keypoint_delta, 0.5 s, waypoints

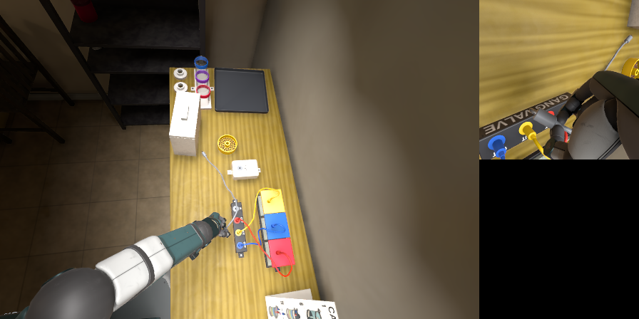R 82 900 96, 69 69 -22, -28 54 80, 0, tips 18 37 106, 19 53 107, 7 45 63. Base. Camera 1818, 13 91 39, 99 -14 0

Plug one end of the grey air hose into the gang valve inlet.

R516489527503501508512492515t503517490i504485490m500500500 B500500500
